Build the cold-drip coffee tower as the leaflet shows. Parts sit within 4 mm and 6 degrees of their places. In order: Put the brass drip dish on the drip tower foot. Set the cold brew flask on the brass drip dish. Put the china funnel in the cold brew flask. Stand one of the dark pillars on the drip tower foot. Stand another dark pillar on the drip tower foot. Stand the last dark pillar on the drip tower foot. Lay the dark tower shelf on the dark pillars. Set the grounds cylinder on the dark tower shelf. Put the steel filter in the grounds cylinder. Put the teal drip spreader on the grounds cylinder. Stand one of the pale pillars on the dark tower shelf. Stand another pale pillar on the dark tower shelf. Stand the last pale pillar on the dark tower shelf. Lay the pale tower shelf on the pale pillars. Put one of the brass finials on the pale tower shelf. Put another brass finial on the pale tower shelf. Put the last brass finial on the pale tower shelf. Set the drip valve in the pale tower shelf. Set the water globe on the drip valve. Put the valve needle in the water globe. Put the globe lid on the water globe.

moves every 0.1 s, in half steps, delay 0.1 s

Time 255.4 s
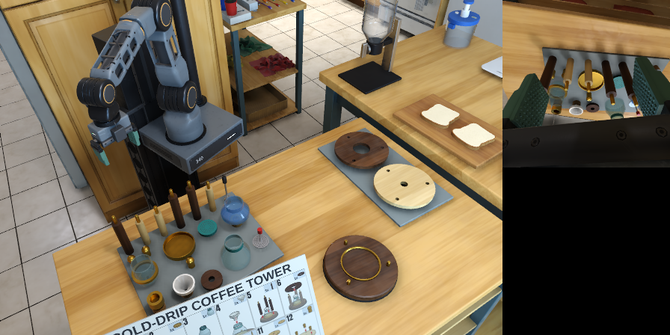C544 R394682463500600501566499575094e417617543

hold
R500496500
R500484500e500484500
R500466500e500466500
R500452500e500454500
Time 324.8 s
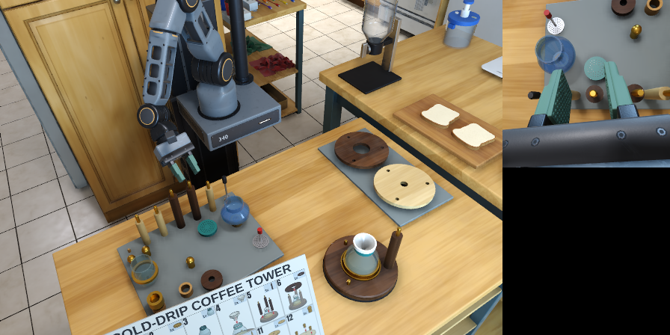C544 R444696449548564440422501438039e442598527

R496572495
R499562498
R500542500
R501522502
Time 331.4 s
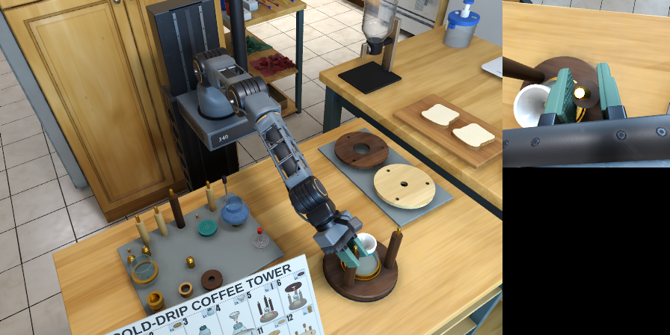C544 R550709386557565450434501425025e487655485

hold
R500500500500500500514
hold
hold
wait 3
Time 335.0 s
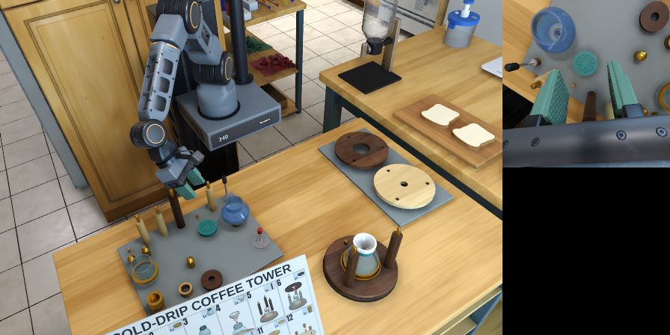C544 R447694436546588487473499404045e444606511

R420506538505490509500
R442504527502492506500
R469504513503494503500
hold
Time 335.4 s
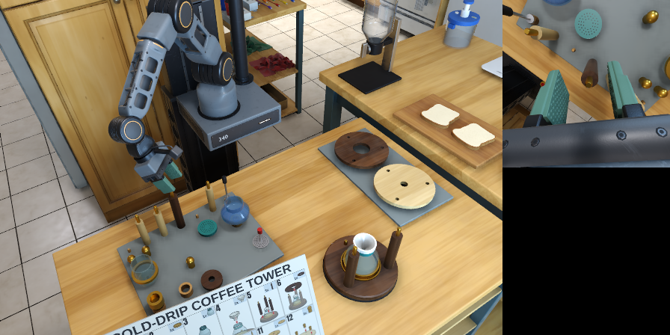C544 R433695443542590491479500402045e438605514

R500502500
hold
R500502500
R501522502
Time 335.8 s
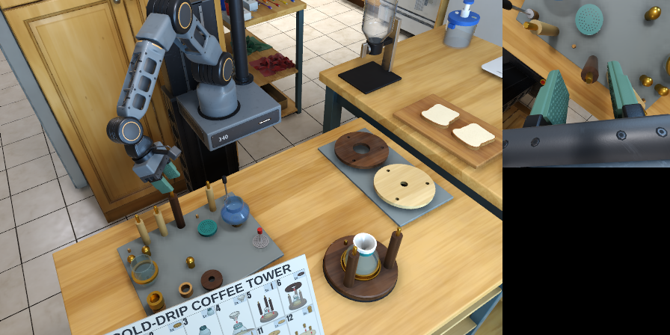C544 R431695443542591493481501402045e438606513

R503548500
R503570500
R501576502
R501564502
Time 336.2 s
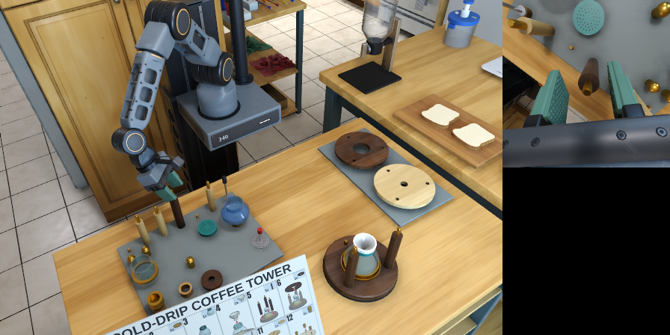C544 R432706444542590493481501402045e436608510

R500544500
R500522500
hold
hold
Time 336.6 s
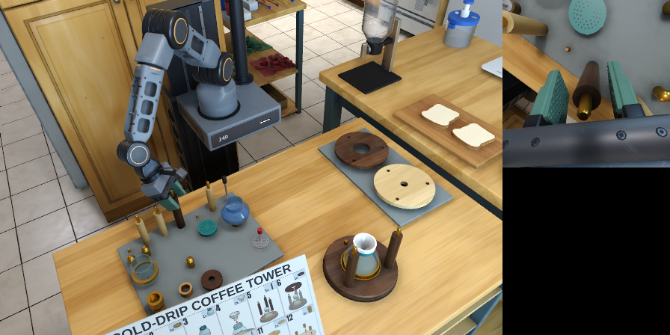C544 R432714444542591493481501402045e435612506

R500500500500500500460
R500500500500500500460
R500500500500500500460
hold
R500500500500500500460
hold
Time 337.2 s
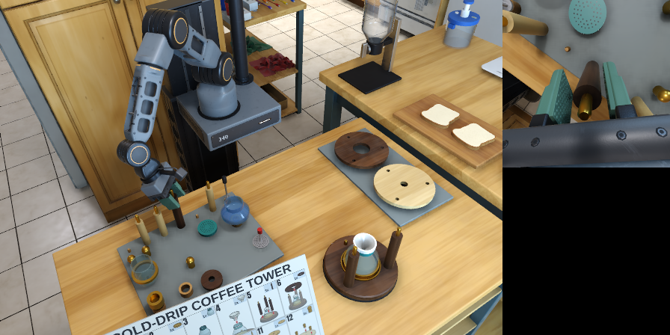C544 R432714444542591493481501402032e435612506

hold
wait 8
R501498502
hold
hold
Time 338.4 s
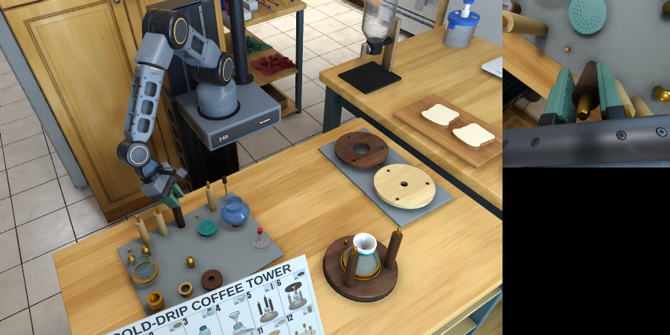C544 R432714444542591493481501402025e435612506

R500500500
R500496500
R500474500
R500448500
R503420500
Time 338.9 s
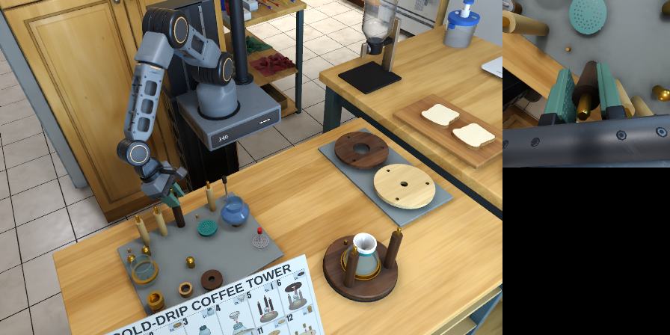C544 R432712444542591493481501402025e435611507

R507404499
R516402497
R525414495
R535430492
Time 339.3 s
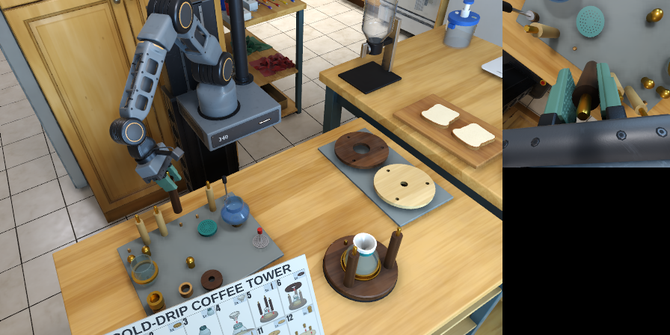C544 R433696444542591493481501402025e439605514

R545444491500500500500
R558458488
R568468485
R578484482
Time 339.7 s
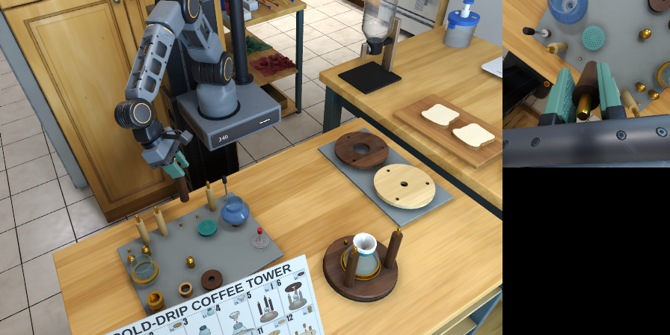C544 R441683442541591493481501402025e444601519

R588498481
R600512480
R606520477
R609524475
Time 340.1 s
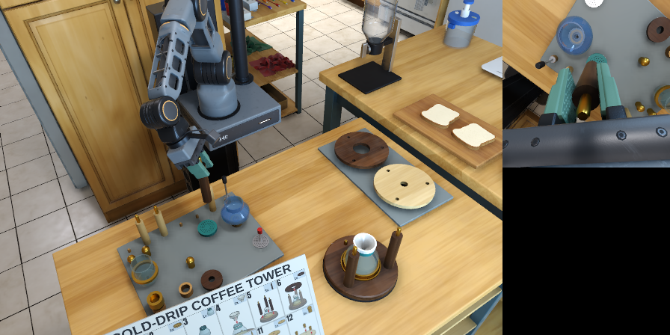C544 R460681438541591493481501402025e450601518

R610526476
R611526478
R609526478
R609526478
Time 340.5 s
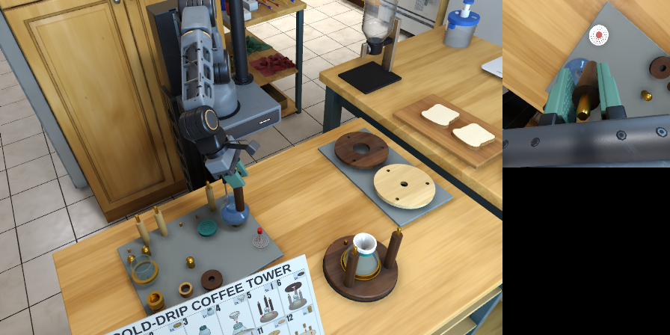C544 R480685434541591493481501402025e457604513

R610526476
R610526476500502500500
R610526476
R610526476
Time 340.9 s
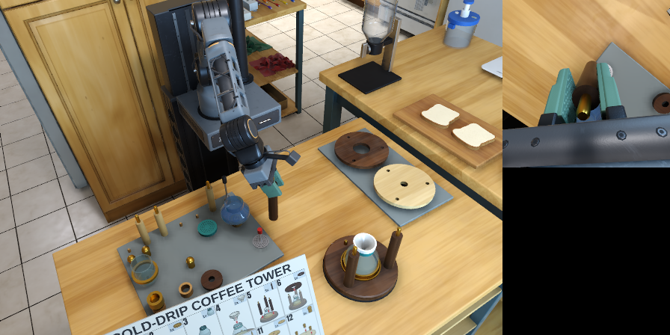C544 R506691428541591493480501402025e467610506

R609526475
R609526475
R607526476
R609526478
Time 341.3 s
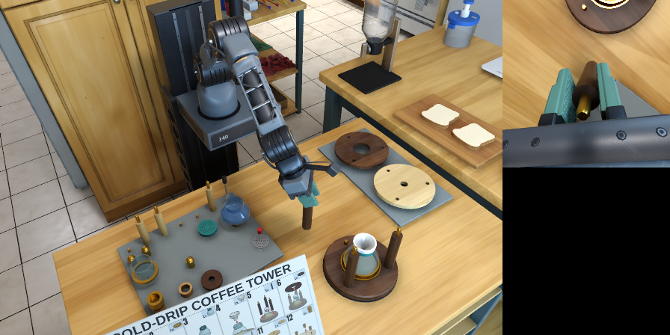C544 R528697424540591493480502402025e478620499

R601526478
R581520482
R557514487
R529506491
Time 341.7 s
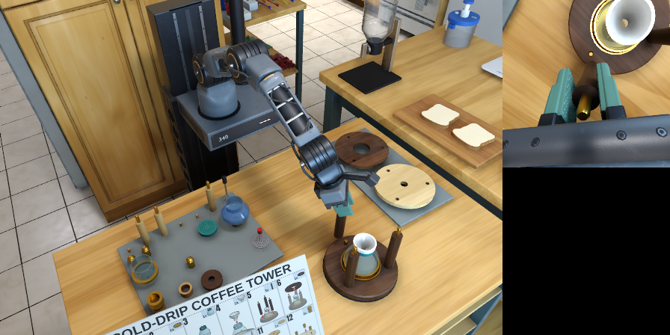C544 R549702420540591493480501402025e489634494

hold
hold
hold
hold
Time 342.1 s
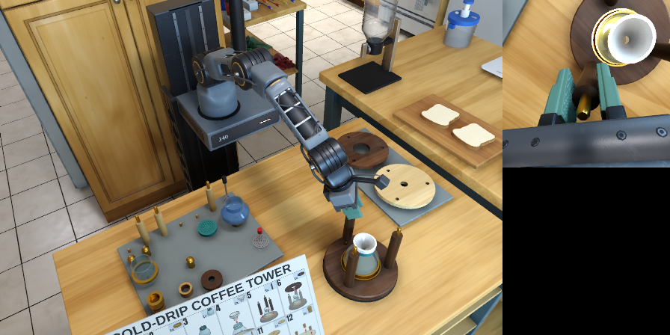C544 R553703418541591493480501402025e491638493

R500500500
R498506501
R498516501499500498500
R497522503
R497524500
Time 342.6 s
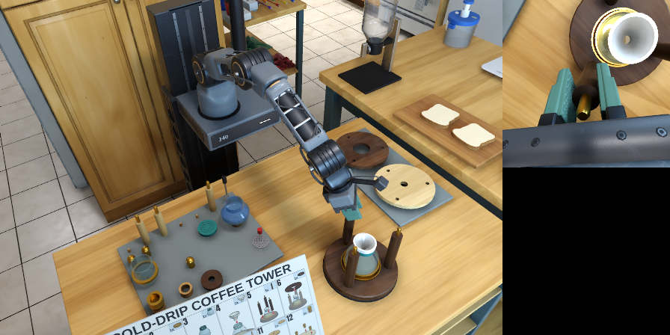C544 R553705419541591492480501402025e491638493

R500524500
R500524500
R500518500
R500508500
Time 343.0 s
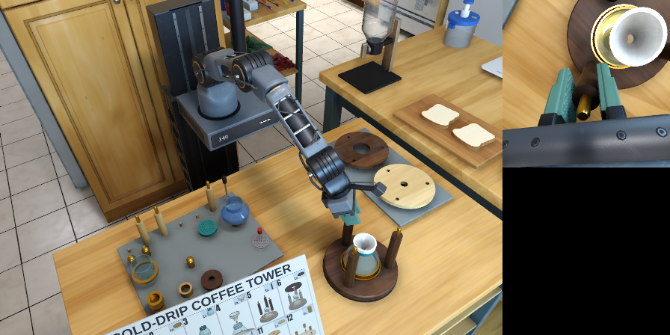C544 R553710419541591492480501402025e491640493

R500502500
hold
hold
R500500500500500500514
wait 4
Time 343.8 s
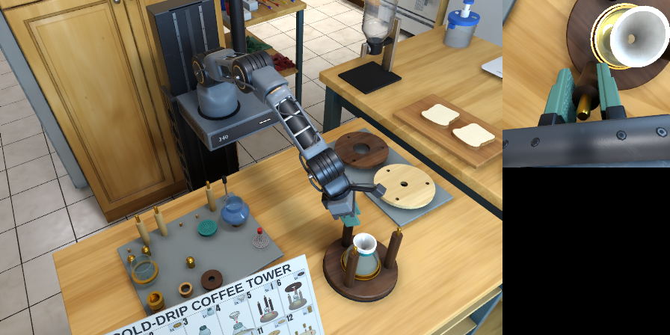C544 R553710419541591492480501402025e491640492

hold
hold
hold
hold
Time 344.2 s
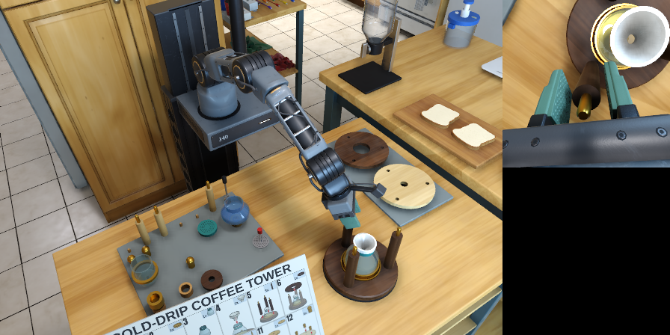C544 R553710419541591492480501402039e491640492

hold
hold
R500476500
R500448500
R500418500
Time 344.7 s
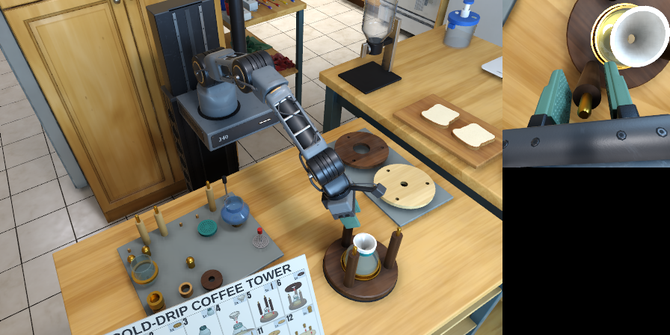C544 R553710419541591492480501402039e491640493

R498406501500500500540
R503410510502498499540
R506426526500496497540
R514458551501492494540
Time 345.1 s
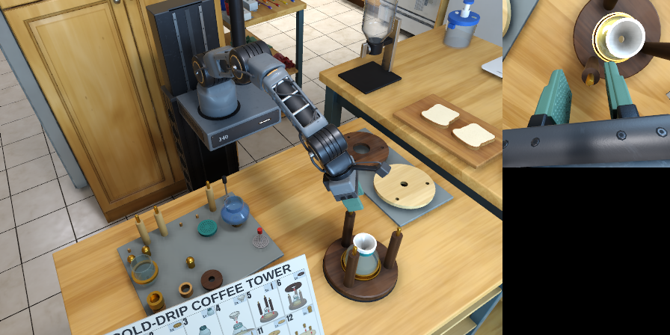C544 R553691419542591492480501402039e490633495

R517492574501490492540
R522518593501488489533
R524530602501488489500
R523534606501486489500
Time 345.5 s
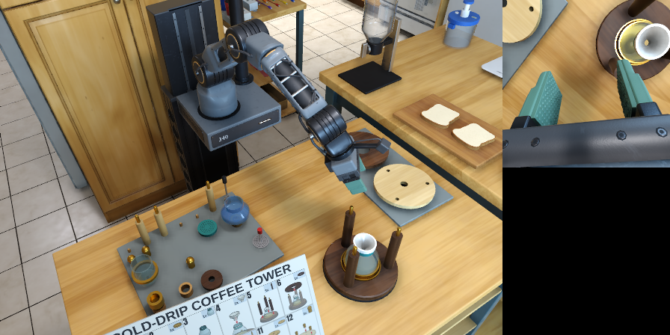C544 R556687433547588495487502401067e488621504

R524534605501486489500
R524532605501486489500
R524532605501486489500
R523534606501486489500
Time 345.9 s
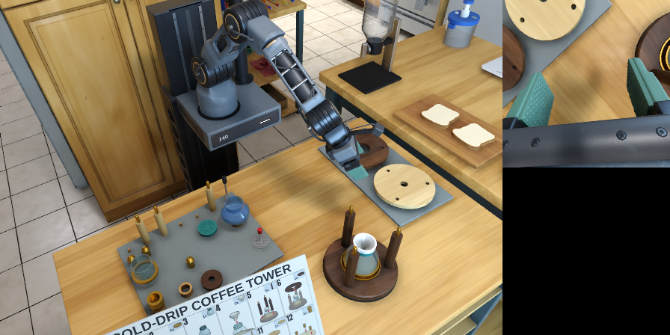C544 R561694455555584500496503400082e488613513

R521534604501486489500
R524532605501486489500
R524532605501486489500
R524532605501486489500
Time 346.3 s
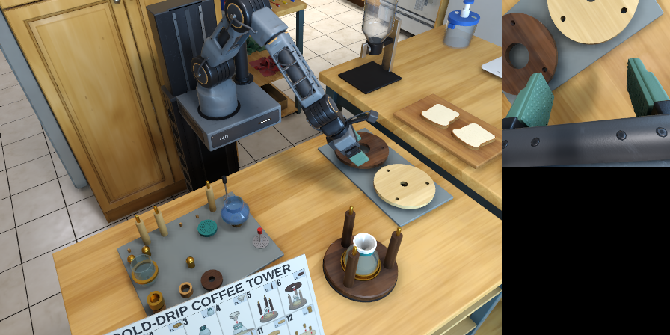C544 R566701477561579506506503400082e489609520

R523534606503486487500
R523534606503486487500
R524532605501486489500
R524532605501486489500
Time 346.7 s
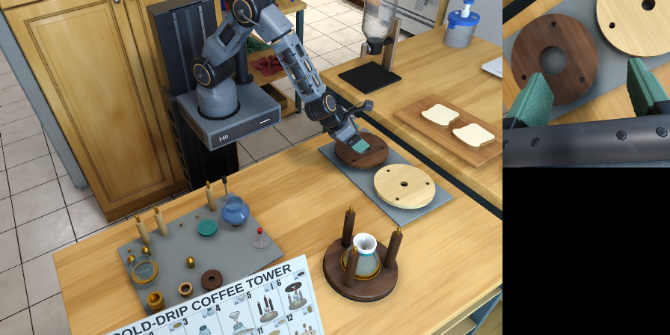C544 R571708499567574513516503401082e493608526

R523532606501486489500
R522532601501486489500
R521530597501486489500
R517524577502490490500
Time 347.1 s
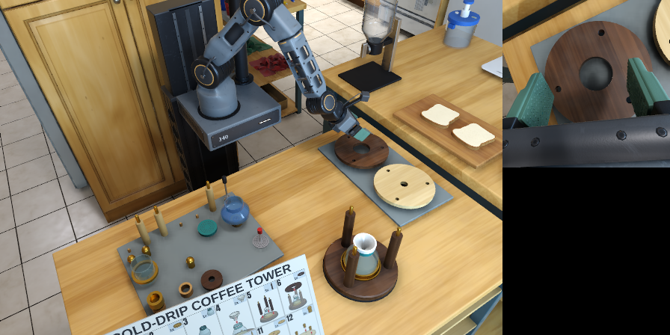C544 R576715521570568520526501403082e500610532

R512516555502492493500
R506508529
hold
hold
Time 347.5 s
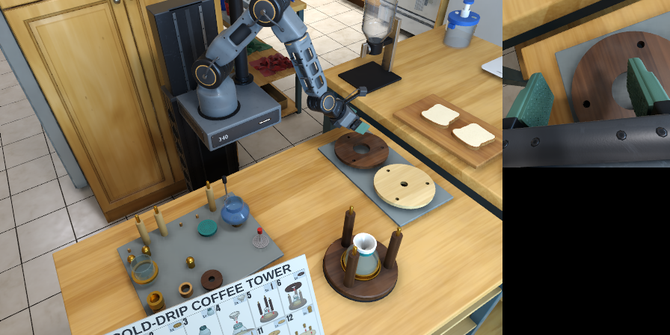C544 R578719532572565524531501405082e504613535

hold
hold
R497518500
R497540500
R497558500
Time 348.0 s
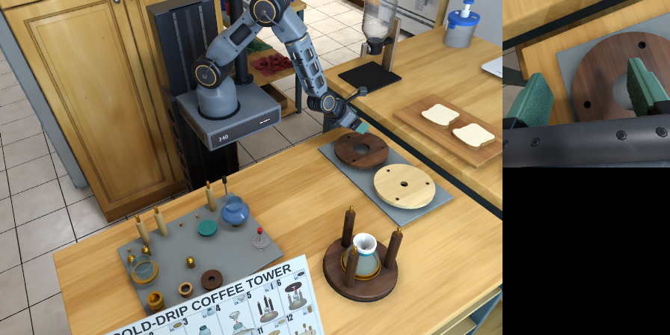C544 R578720533572564525532501405082e505613535

R499558498
R499550498
R500536500
R500518500
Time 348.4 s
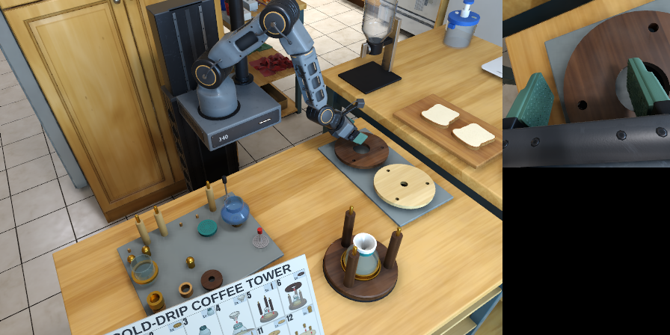C544 R578731533572564525532501405082e512621532

R498506501
hold
R500500500500500500460
R500500500499500498460
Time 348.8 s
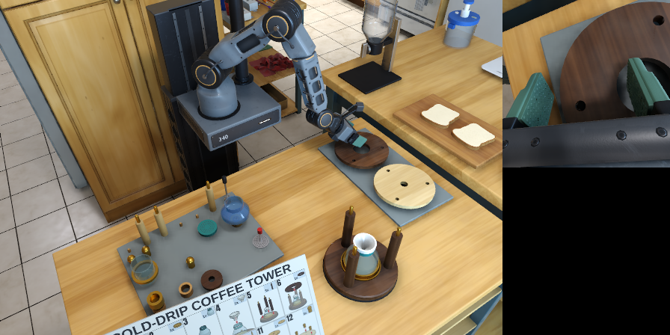C544 R578734533572565525532501405082e513623532

R500500500500500500460
R500500500500500500460
R502498499500500500460
R500500500500500500490
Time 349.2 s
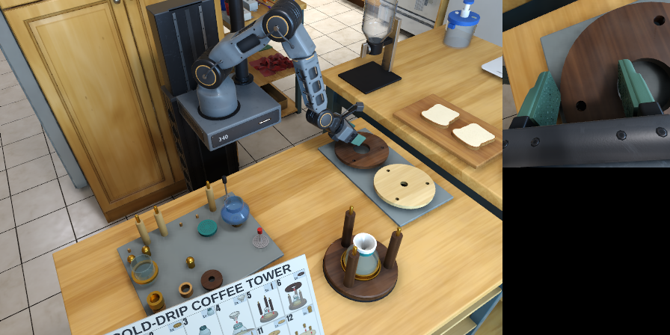C544 R578734533572564525531501405063e513623532

R500500500500500500490
R500500500500500500490
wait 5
R500486500
R500474500
R499468498
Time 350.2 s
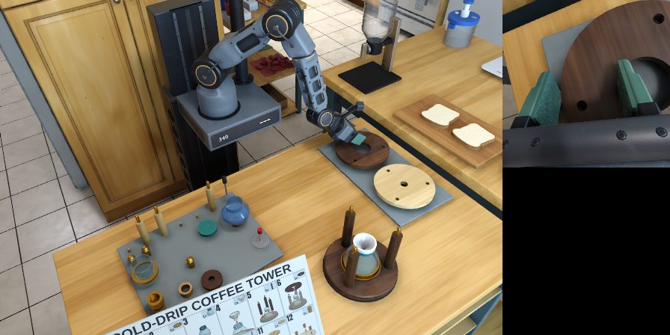C544 R578732533572564525531501405062e512622532

R499470498
R500482500
R500492500499500498500
hold
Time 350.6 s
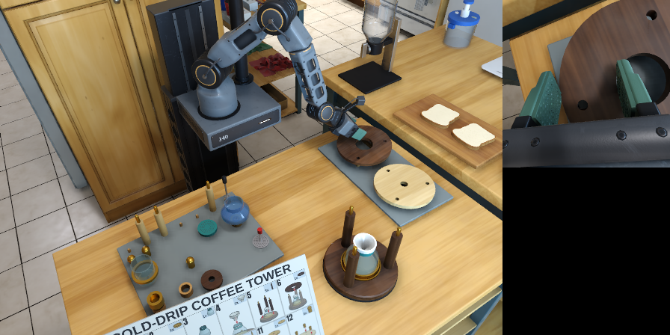C544 R578727533572565525531501405061e509618533

hold
R500476500
R499450498
R498426494
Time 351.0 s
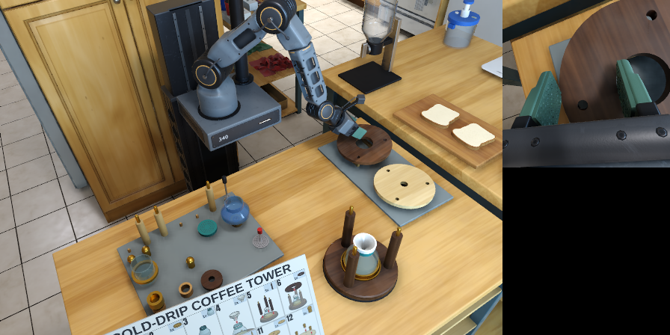C544 R578726533573564524531501405061e509617534

R496416485
R497416474
R493422464498500501500
R492430452
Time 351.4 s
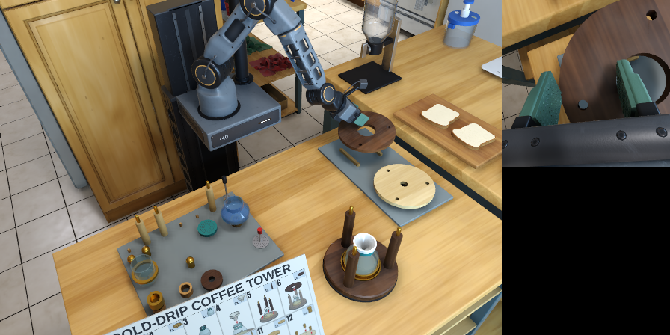C544 R577708529572564524531501405061e498608536

R490440444498502501500
R487450431
R486460421498502501500
R485470409
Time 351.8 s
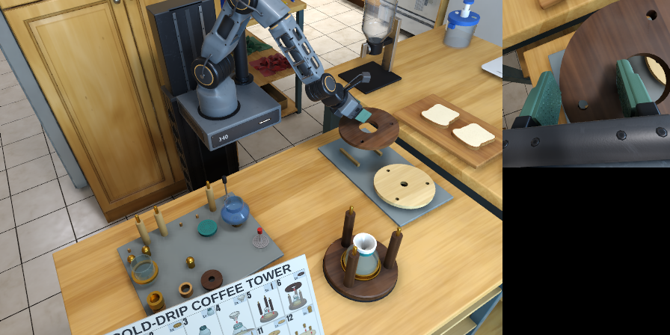C544 R574696517572565524531501405061e489603535

R482476400498502501500
R479482396500502503500
R479484396498502504500
R480484394497504503500
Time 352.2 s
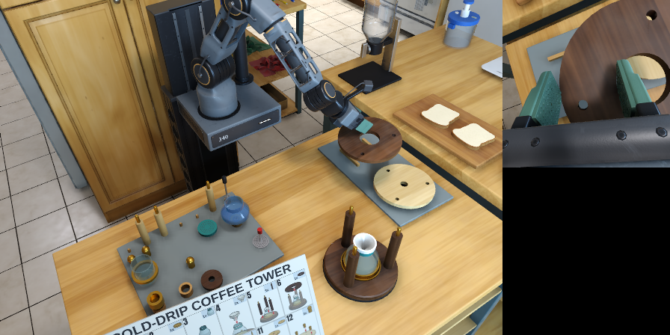C544 R571692496571567523530501404061e487604528

R481482396
R480482394498502501500
R480484394500502503500
R480484394498504504500
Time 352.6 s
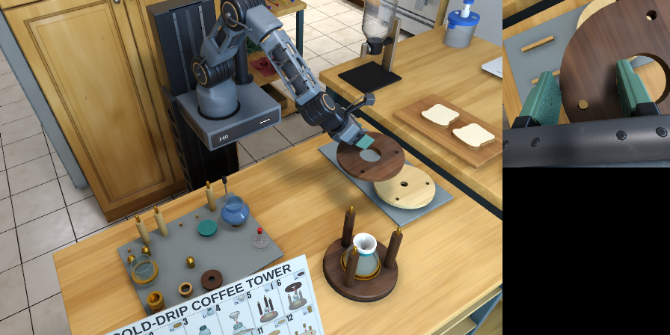C544 R567689477570568521528501404061e486608519

R480482394
R480482394
R480484394498502501500
R480484394497504503500
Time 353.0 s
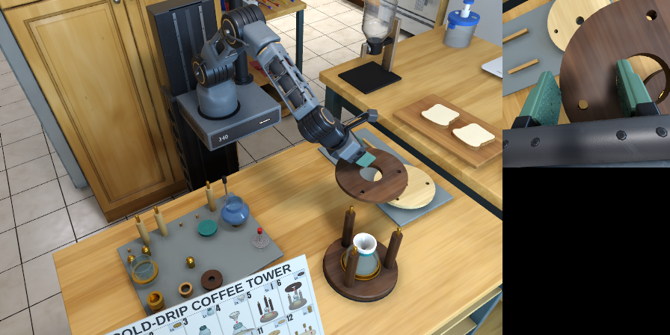C544 R562685452569570520527501404061e486615508

R480482397497504503500
R480480394
R481484396498502501500
R483498410496504501500
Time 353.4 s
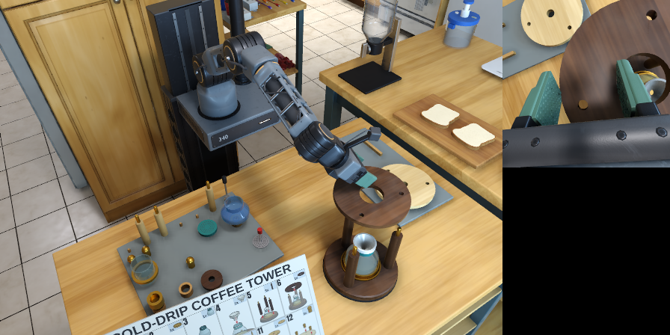C544 R558682431568571519525502403061e486628496

R487510428
R493522457494502499500
R496530480494500499500
R501520494494500499500
